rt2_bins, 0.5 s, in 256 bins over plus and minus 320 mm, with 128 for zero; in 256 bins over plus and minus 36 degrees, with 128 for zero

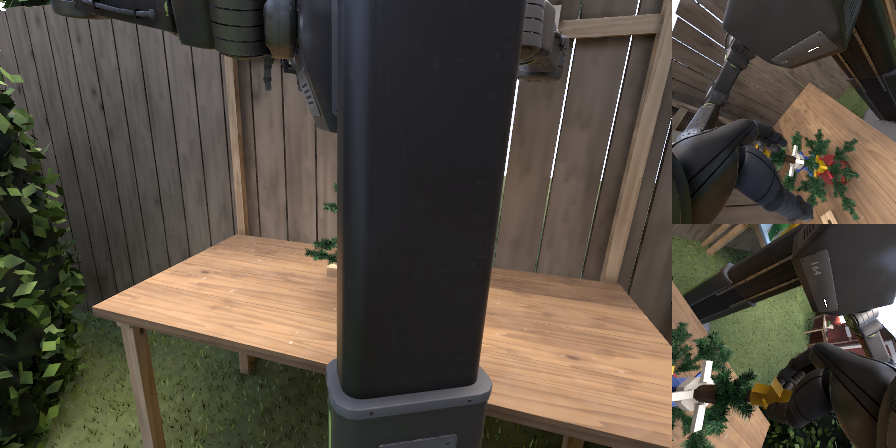R 408 -90 517, 22 42 -88, -87 50 2, 18, tips 12 21 105, 19 51 106, 5 52 106, -9 36 48, -19 35 43. L 363 141 601, 19 -7 -98, 44 90 2, 70, tips 12 2 105, 20 -80 105, 6 -81 105, -8 -34 56, -18 -33 50. Base. Camera -531 177 541, 94 -16 -29, -17 -99 0

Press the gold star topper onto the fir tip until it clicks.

0 127 119 146 125 141 94 28 128 120 128 128 137 128 128 137 128 128 127 130 128 127 130 128 128 128 128 128 128 34 128 128 128 128 128 128 128 128 128 128 128 128 128 128 128 128 128 128
